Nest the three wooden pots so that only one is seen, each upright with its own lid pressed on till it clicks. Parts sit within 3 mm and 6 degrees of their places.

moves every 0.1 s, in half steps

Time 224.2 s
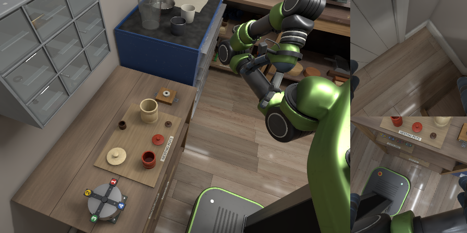C552 R566608368465593492485503599126t500425646i512574647m488574647e566626437 L425722184464592483450496587126t500575645i512426647m488426647e520707220

R503500500 L501498499
R503496500 L503496500
R503488500e496490499 L503488500e500488500
R503474500e496476499 L501474501e500474500
R503460500e496462499 L500460500e500458500
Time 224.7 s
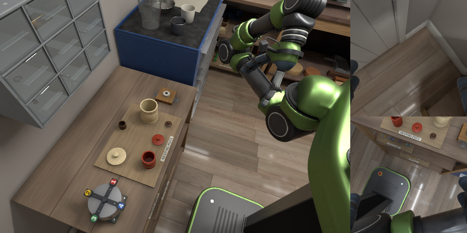C552 R566607368465593492485503599126t500425646i512574647m488574647e566624437 L425721184464592483450496587126t500575645i512426647m488426647e520706220

R503448500e496452499 L500448500e499450499
R501438499e496440499 L501438499e496446499
R501438499e496440499 L503436500e496446499
R501442499e496444499 L501440499e499448499
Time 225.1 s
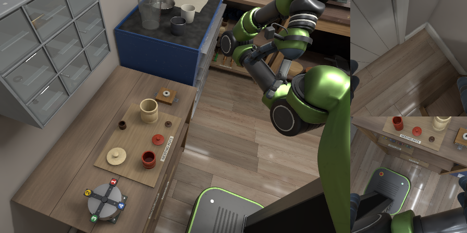C552 R566597368465593492485503599126t500425646i512574647m488574647e566614437 L425712184464592483450496587126t500575645i512426647m488426647e520696220

R503448500e497450500 L500446500e499448499
R503448500e497450500 L500448500e500448500
R503448500e497450500 L501446501e500448500
R503448500e496450499 L503446500e500448500
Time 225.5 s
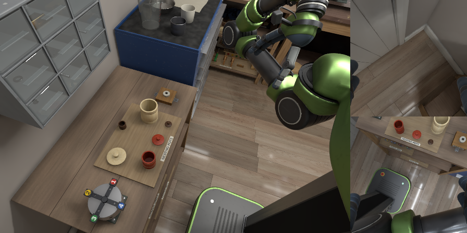C552 R566586368465593492485503599126t500425646i512574647m488574647e566605437 L425701184464592483450496587126t500575645i512426647m488426647e520687220

R503448500e496450499 L501446499e500448500
R503448500e496450499 L501446499e500448500
R503448500e496450499 L501448499e500448500
R503450500e496452499 L503450500e500448500
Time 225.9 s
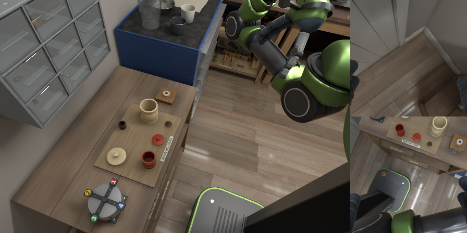C552 R566578368465593492485503599126t500425646i512574647m488574647e566596437 L425693184464592483450496587126t500575645i512426647m488426647e520678220

R503450500e496452499 L503450500e500448500
R503450500e496452499 L500448500e500448500
R503448500e496450499 L500446500e500448500
R503450497e496452499 L500448500e500448500
